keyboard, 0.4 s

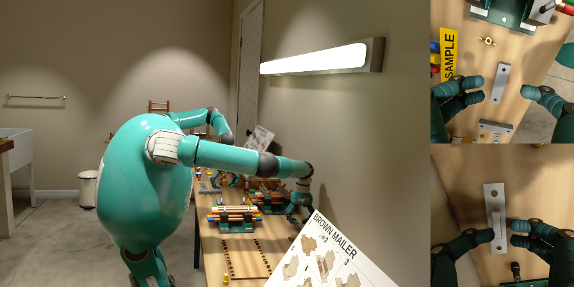R 376 579 1294, -1 100 0, -100 -1 1, 19, tips 0 -18 129, 12 18 131, -12 18 131. L 60 492 1476, -1 100 6, -95 2 -32, 46, tips 0 32 130, 12 -31 130, -12 -31 131. Base. Camera 607, 1 19 98, 100 -3 0

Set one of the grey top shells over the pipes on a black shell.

L> a8 f68 w33 k3 e9
